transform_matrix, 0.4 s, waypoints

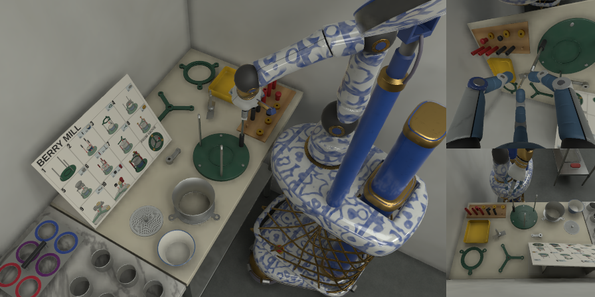R 325 130 230, 26 -35 -90, 45 87 -20, 31, tips 0 -24 147, 20 12 146, -21 12 147. Base. Camera -193 838 1222, 38 -44 -82, -75 -66 1
matrix: -0.855 0.448 0.261 0.325 0.350 0.870 -0.347 0.130 -0.382 -0.205 -0.901 0.230; gripper: 0.031; thumb: 0.000 -0.024 0.147; index: 0.020 0.012 0.146; middle: -0.021 0.012 0.147
base: 0.000 0.000 0.000

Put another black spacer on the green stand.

matrix: -0.883 0.467 0.043 0.369 0.464 0.883 -0.062 0.025 -0.067 -0.035 -0.997 0.122; middle: -0.020 0.012 0.147
